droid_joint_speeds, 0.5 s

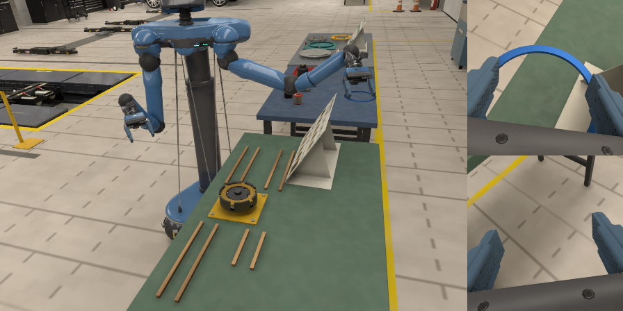R joints 11 2 142 39 -98 152, 485 -151 131, 64 52 -57, 63 -77 1, 94. L joints 75 66 63 48 -95 135, 424 843 316, 81 14 -57, 17 -98 0, 92. Torso joints 584. Base. Camera 1913 551 848, -86 -16 -49, -15 99 -6

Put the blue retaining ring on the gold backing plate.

[0.00, 0.00, 0.00, 0.00, 0.00, 0.00, 0.00, -0.31, -0.15, 0.56, -0.06, -0.20, 0.39, 0.00, 0.000, 0.000, 0.000, 0.000]
